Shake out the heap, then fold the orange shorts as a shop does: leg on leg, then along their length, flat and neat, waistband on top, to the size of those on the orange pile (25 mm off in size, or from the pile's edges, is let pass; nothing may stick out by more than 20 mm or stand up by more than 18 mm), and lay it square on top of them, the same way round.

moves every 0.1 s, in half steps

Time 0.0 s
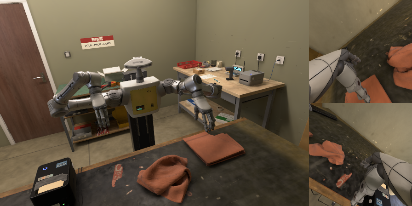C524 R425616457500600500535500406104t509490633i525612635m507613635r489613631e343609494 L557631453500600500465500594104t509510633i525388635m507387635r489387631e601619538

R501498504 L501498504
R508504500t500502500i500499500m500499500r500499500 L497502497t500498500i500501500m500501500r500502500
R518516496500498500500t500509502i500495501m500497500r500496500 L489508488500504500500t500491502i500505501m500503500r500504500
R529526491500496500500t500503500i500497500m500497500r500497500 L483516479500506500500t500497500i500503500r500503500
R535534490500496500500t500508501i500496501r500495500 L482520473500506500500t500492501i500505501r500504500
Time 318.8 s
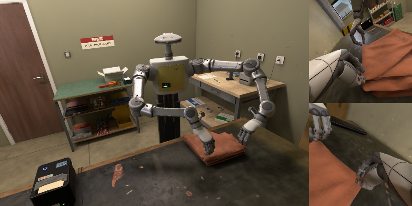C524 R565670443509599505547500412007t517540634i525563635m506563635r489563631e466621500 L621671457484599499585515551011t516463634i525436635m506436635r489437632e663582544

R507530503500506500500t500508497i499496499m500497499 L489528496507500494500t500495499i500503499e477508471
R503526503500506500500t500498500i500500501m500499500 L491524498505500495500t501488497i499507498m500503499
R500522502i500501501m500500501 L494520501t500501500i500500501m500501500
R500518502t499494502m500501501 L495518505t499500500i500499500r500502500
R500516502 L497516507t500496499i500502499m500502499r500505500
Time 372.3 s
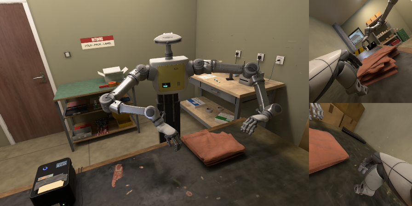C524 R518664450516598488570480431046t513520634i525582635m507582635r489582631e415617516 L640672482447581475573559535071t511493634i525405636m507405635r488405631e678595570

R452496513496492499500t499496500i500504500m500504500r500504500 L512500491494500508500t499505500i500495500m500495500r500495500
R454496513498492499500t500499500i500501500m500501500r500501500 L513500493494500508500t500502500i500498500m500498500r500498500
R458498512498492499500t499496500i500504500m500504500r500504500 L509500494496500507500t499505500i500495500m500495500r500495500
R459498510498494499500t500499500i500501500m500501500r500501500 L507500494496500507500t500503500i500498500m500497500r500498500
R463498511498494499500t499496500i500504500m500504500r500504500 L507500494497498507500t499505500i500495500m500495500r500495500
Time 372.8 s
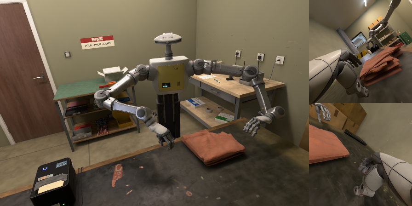C524 R508663452517597486573478436053t513516634i525585635m507586635r489586631e406612523 L643672480442576472569565533081t511498634i525400636m507400635r488400631e676600568

R467498510498494499500t499494500i500506500m500506500r500506500 L507500494497498505500t499507500i500493500m500493500r500493500
R479498507t498491500i500510500m500509500r500510500 Lt499509500i500490500m500490500r500491500
R491500504t498489500i500511500m500510500r500511500 L500498500498500500500t499509499m499491500r500491500
Rt498489500i500511500m500511500r500511500 Li500495499
Rt498489500i500510500m500511500r500510500
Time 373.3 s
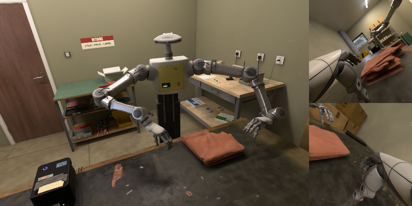C524 R504663453518597485575476438082t511502634i525601635m507600636r489601631e402610525 L644672479440574471567567532104t509510633i525389635m506388635r488388631e676603567

Rt498489499i500510500m500511500r500510500 Lm500499500
Rt498490499i500510500m500511500r500509500
Rr500507500
Rr500504500
R497496503 L499496504
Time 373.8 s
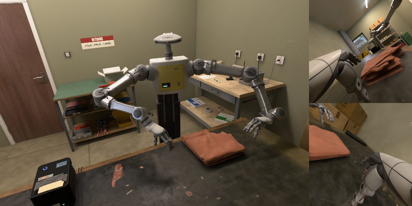C524 R504663453518597485575477438104t509490633i525612635m507613636r488613631e402610525 L644672479440574471567567532104t509510633i525388635m506388636r488387631e676602567

R493492504 L505490511501500498500
R489490507 L508482519501498498500
R488486509 L511474522501498496500
R486484511 L512472526501498496500
R484482510 L515470529503496495500
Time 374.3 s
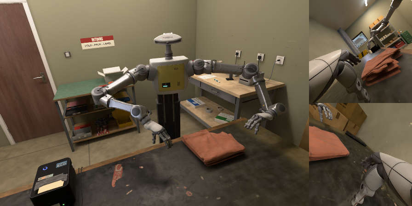C524 R501661454518597485575476438104t509490633i525612635m507613636r488613631e400607527 L646668483442576471568565534104t509510633i525388635m506388636r488387631e678597572

R482482510 L518468533503496495500
R480480511 L520464534503496495500
R480480513 L520464534503496495500
R480480511 L520464534503496495500
R482480512 L518466535503498495500
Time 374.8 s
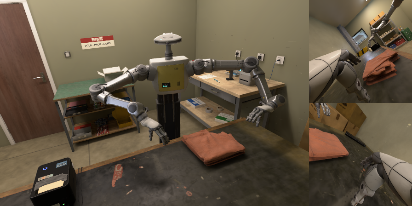C524 R497656457518597485575476438104t509490633i525612635m507613636r488613631e396603530 L653659492447580470570560538104t509510633i525388635m506388636r488387631e681587581

R482480510 L518466533503498495500
R482482510 L517468531503498495500
R484482510 L515470529501498496500
R486484509 L514474525501498496500
R487486507 L511478522501498498500
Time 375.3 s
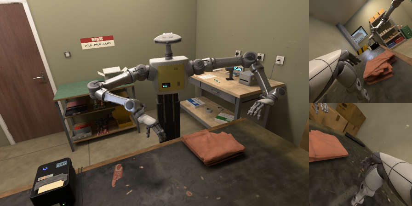C524 R493652459518597485575476438104t509490633i525612635m507613636r488613631e393598533 L657652499452582471572557541104t509510633i525388635m506388636r488387631e682580590

R489490505 L508482517501498498500
L502490510
R497498503
L499498502
hold
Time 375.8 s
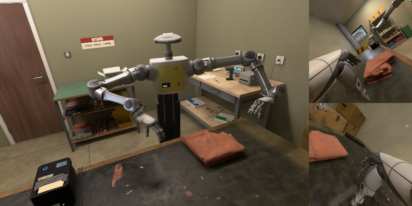C524 R492651459518597485575477438104t509490633i525612635m507613636r488613631e392597534 L658651500452583471572556542104t509510633i525388635m506388636r488387631e682577592

hold
hold
hold
hold
hold
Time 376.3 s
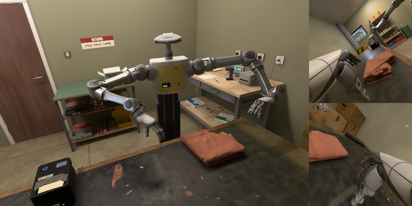C524 R492651459518597485575477438104t509490633i525612635m507613636r488613631e392597534 L658651500452583471572556542104t509510633i525388635m506388636r488387631e682577592

hold
hold
hold
hold
hold
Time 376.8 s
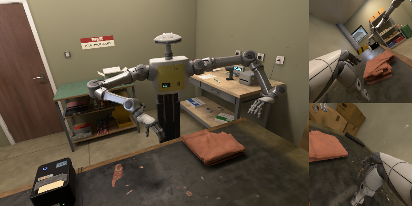C524 R492651459518597485575477438104t509490633i525612635m507613636r488613631e392597534 L658651500452583471572556542104t509510633i525388635m506388636r488387631e682577592

done
